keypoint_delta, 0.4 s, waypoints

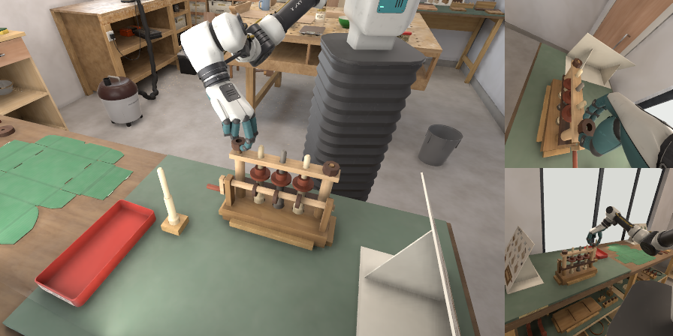R -27 363 532, 0 100 0, 66 0 -75, 26, tips 15 26 124, 24 65 125, 6 68 125, -10 43 56, -22 42 51. Base. Camera 607, 0 65 76, 100 -1 0

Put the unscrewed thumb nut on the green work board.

R495473504513499491487499508t499507498i499497499m500495498r500500500l500500500 B500500500
